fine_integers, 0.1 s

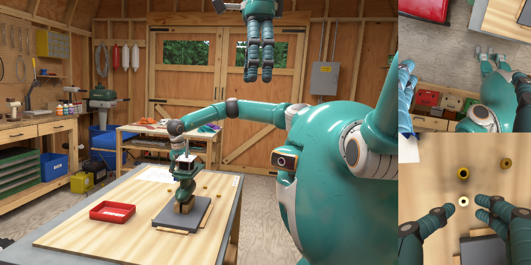R 476 -336 72, -16 -18 -97, -97 20 12, 26, tips 0 -22 145, 12 21 146, -12 22 147. L 305 316 504, 0 0 -100, 0 -100 0, 126, tips 0 75 145, 12 -74 147, -12 -74 147. Base. Camera 384 862 485, 3 -98 -17, -100 -4 5
47553,-33620,7170,18416,-22389,550,2615,0,-2154,14547,1152,2124,14597,-1151,2217,14698,30515,31606,50448,31416,22,42,12610,0,7515,14544,1152,-7407,14654,-1151,-7407,14654,0,0,0

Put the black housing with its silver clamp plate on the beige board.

47329,-32772,12664,18591,-22595,464,6644,0,-4354,14547,1152,4324,14697,-1152,4217,14698,30517,31639,50422,31416,25,38,12610,0,7515,14544,1151,-7407,14654,-1152,-7407,14654,2,-12,-1
